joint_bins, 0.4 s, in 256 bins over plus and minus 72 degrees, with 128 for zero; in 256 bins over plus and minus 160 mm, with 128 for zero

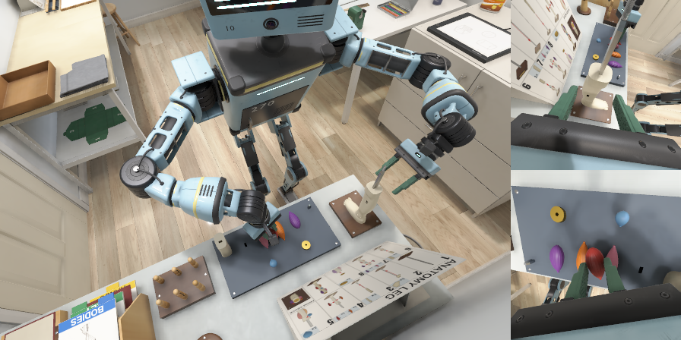R joints 112 50 -97 108 -94 70 38, 494 -211 66, 5 18 -98, 33 -93 -16, 28. L joints 102 49 -69 91 -62 67 -53, 556 154 205, 1 -75 -66, -100 -3 2, 62. Torso joints 393. Base. Camera 815 -303 907, -56 14 -82, 39 91 -11

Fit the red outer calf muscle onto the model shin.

122 128 134 133 123 109 114 1 133 139 122 144 117 126 162 143 128 128 128 128
